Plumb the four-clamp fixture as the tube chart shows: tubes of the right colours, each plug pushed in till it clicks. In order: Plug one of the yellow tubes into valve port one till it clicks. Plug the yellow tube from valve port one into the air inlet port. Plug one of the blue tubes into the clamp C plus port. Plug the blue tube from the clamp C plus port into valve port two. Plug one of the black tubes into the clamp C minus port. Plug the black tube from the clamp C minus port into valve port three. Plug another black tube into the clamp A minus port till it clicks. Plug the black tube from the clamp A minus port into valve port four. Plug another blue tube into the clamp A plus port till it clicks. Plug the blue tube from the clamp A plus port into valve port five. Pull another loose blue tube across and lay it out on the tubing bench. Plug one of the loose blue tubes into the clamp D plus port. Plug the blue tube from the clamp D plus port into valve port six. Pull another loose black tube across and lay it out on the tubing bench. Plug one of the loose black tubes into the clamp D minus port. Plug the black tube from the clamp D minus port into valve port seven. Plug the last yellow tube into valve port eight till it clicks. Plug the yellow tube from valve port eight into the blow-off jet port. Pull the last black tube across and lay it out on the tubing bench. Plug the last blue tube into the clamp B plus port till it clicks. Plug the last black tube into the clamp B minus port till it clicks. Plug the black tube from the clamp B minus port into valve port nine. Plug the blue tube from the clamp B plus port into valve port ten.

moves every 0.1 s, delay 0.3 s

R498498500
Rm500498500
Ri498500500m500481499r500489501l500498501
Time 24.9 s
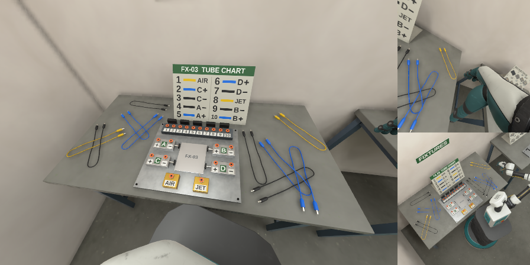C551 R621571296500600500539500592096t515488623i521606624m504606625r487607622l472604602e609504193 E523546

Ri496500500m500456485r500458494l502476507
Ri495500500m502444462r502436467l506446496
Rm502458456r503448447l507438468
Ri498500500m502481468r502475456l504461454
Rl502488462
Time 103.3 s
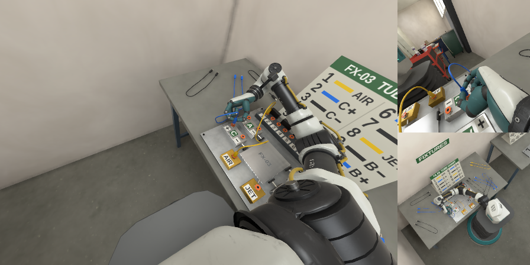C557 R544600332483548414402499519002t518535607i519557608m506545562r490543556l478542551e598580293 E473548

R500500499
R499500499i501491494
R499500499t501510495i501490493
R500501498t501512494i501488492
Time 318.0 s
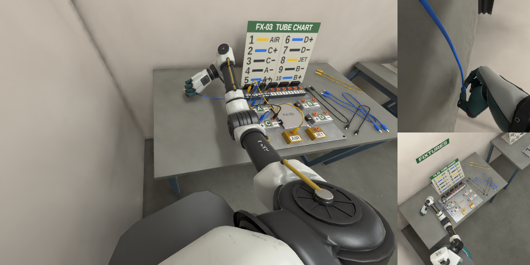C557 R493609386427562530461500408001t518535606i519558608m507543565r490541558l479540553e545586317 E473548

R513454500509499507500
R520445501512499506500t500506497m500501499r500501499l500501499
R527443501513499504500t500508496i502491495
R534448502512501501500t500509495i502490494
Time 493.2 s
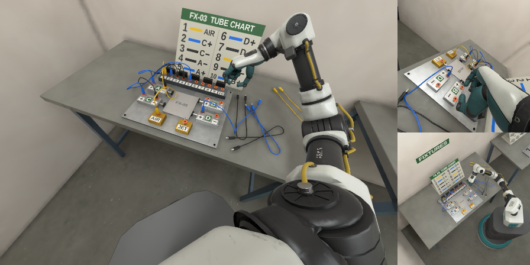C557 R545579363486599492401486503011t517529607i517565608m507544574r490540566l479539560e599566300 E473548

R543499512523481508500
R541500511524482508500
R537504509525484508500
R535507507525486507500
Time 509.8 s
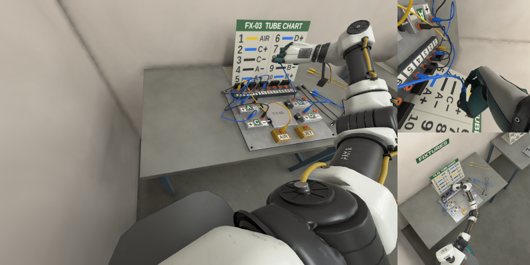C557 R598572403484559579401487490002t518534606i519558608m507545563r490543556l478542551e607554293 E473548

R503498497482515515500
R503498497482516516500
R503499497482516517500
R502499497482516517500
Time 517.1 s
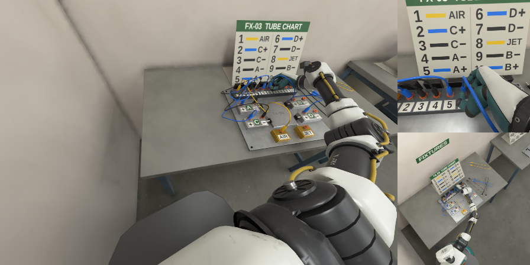C557 R604605399440579512516497599002t521534606i519558607m507545563r490543556l478542551e608563292 E473548

R499495497t500499500i500501500
R499495497t500496501i499503500
R499495497t500494501i499505500
R500493497t498494500i499507500m500499505r500498504l500499504
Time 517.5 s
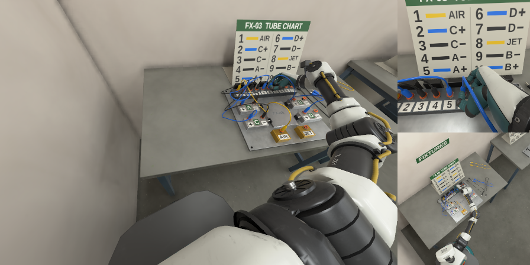C557 R604605399440579512516497599002t521534606i519557608m507545563r490543556l478542551e608562291 E473548

R505486496t497497499m500499506r500499504l500499503
R510476494500500499500t497500499i500503500m500500506r500498507l501498506
R503461492496498498500m499500506r500500504l501499503
R491451490491496496500m499500506r500500504
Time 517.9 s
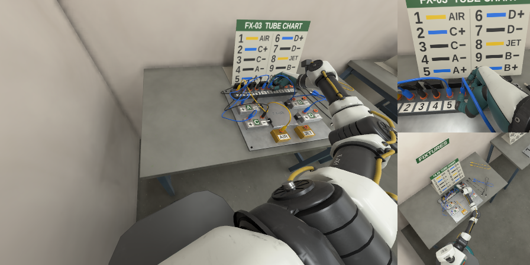C557 R604604399440579512516497599011t520528607i518564608m507544565r490542558l478541552e608561290 E473548

R475452488488495494500r500500502l500500502
R465460487487495492500r500500502
R455471486486497489500r500500502
R445482484486499486500l501500502
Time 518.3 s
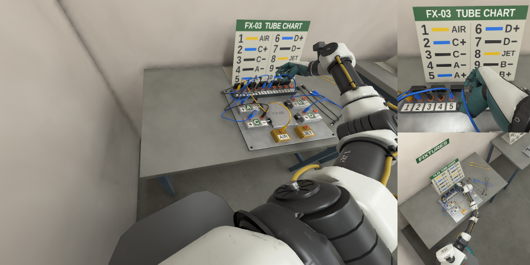C557 R602586396444583501511506599011t518529606i518566608m506544573r490541563l478540557e608555292 E473548

R438490482489503483500r500499501
R436495482494508483500t500499501
R437497481499513484500
R442500482504517487500t503497501
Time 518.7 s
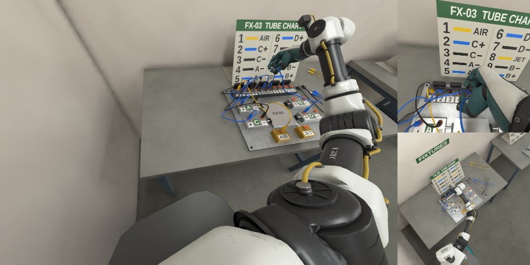C557 R582579389460590485513522597010t516530606i518566608m506544574r490541565l479539559e601564299 E473548

R450502483507518491500t506494502
R460506484507515494500t508490502
R476510489505511496500t502496501
R491510496502505499500t499500500
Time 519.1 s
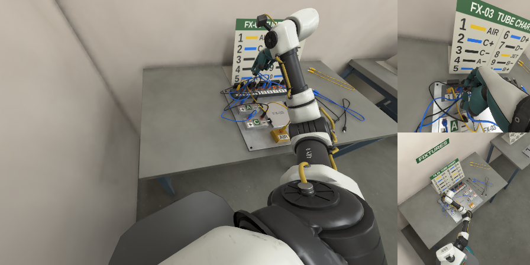C557 R563580384473596493534517592005t513535605i518566608m506544574r490540566l479539559e590575302 E473548

hold
Rt499501499
hold
hold
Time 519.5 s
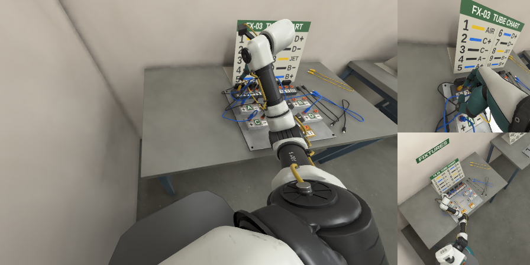C557 R556583382477597502547509588012t518528607i518566608m506544574r490540566l479539559e581587304 E473548

hold
hold
R500498500
hold
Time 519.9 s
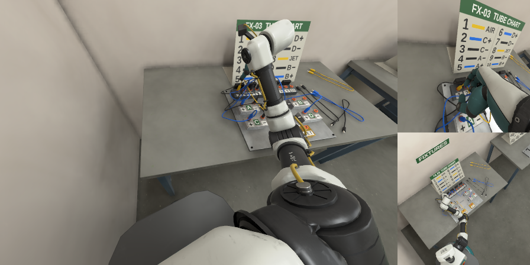C557 R555583382477597502547509588011t518528606i518566608m506544574r490540566l479539559e581587304 E473548

hold
hold
B500498498
B502491490
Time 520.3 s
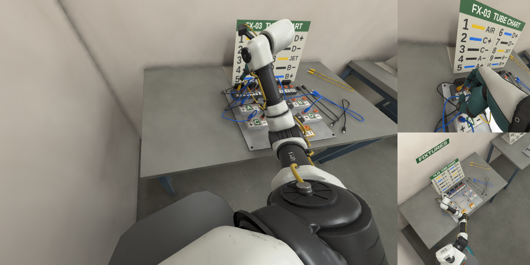C557 R555583383477597502547510588011t518528606i518566608m506544574r490540566l479539559e581587304 E473548

B503481479
B505471468
B506461458
B506453449
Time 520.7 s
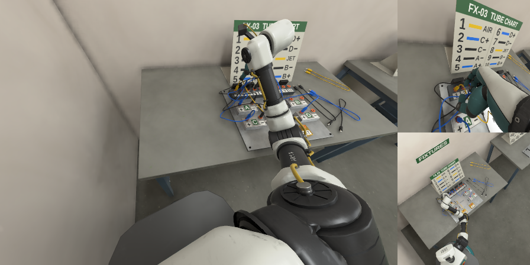C557 R556583383477597502547509588011t518528606i518566608m506544574r490540566l479539559e583587305 E473548

B507447442
B507443437
B507442436
B507442436
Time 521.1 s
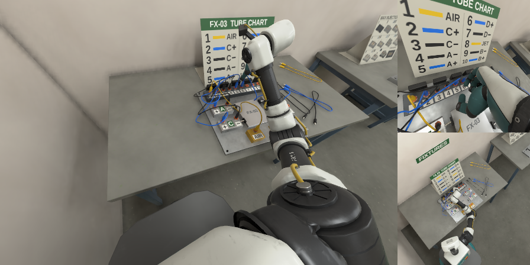C557 R556583383477597502547510588011t518528606i518566608m506544574r490540566l479539559e578587304 E473548

B507445439
B507449444
B506455450
B505463459
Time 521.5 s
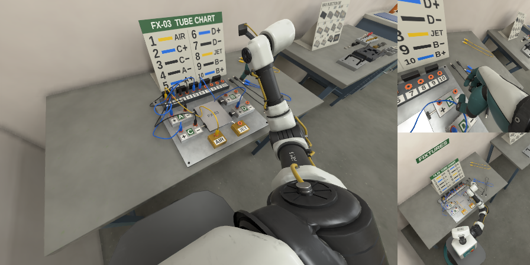C557 R556583382477597502547510588011t518528606i518566608m506544574r490540566l479539559e577587303 E473548

B504472469
B503483481
B501493492
hold
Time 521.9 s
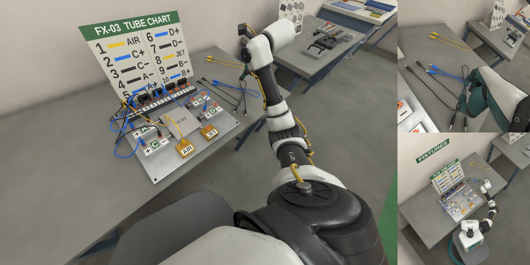C557 R555583382476597502546510588011t518528606i518566608m506544574r490540566l479539559e579587304 E473548

hold
hold
hold
hold
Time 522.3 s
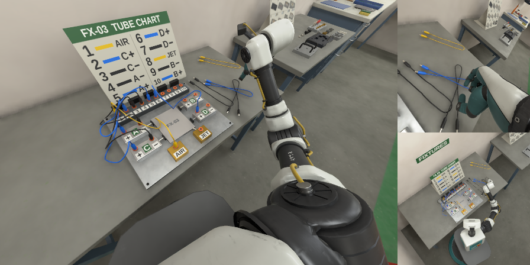C557 R555583382477597502546509588011t518528606i518566608m506544574r490540566l479539559e580588304 E473548

hold
hold
R496506497502504500500
R493516496504508500500
